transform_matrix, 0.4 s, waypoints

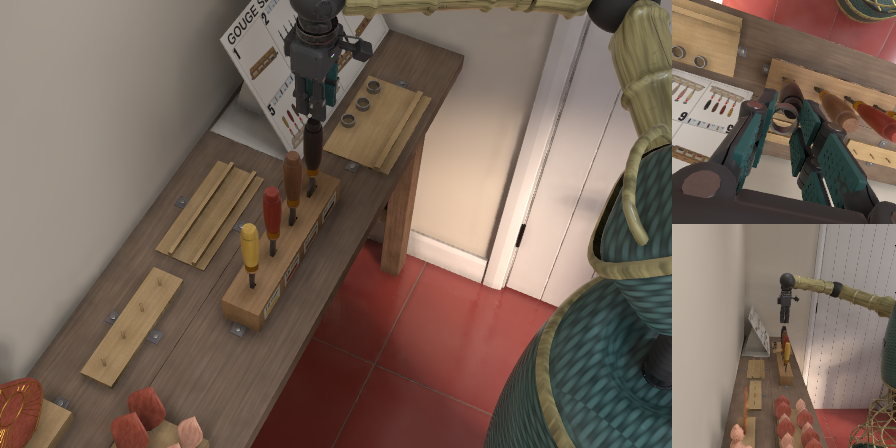R 752 -126 289, 0 -1 -100, -37 93 0, 25. Base. Camera -61 630 1497, 41 -41 -81, -68 -74 3
matrix: -0.928 -0.373 -0.002 0.752 -0.373 0.928 -0.005 -0.126 0.004 -0.004 -1.000 0.289; gripper: 0.025
base: 0.000 0.000 0.000

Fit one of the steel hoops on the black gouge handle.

matrix: -0.928 -0.373 -0.004 0.748 -0.373 0.928 -0.001 -0.118 0.004 0.001 -1.000 0.278; gripper: 0.000
